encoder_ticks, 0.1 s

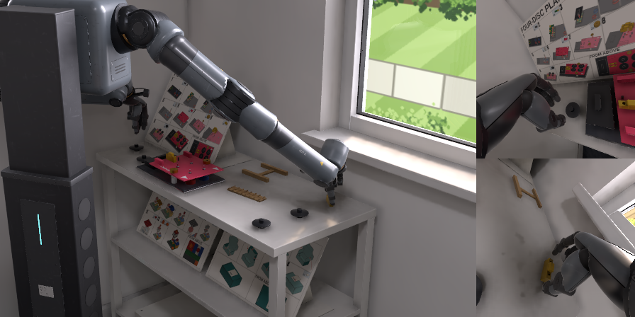R joints -11 57 -13 40 -30 42 63, 369 -665 35, 19 -10 -98, 95 28 15, 40, tips 16 8 123, 27 84 125, 6 44 75, -13 40 67. L joints 23 32 -66 112 -3 -83 81, 472 33 139, -1 0 -100, -99 -11 1, 28, tips 17 -25 123, 26 -69 124, 6 -70 125, -13 -41 66. Torso joints 771. Base. Camera -1543 -1036 849, 89 31 -34, 33 -94 0
1923,2693,1903,2509,1707,2526,2762,40,16,8,123,27,84,125,6,44,75,-13,40,67,2310,2413,1302,3320,2017,1099,2973,28,17,-25,123,26,-69,124,6,-70,125,-13,-41,66,771,0,0,2048

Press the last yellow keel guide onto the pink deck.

1988,2695,1840,2429,1692,2559,2797,40,16,8,123,27,85,125,6,44,75,-13,40,66,2310,2412,1302,3319,2016,1099,2974,28,17,-25,123,25,-70,124,6,-69,125,-13,-41,67,771,0,0,2048
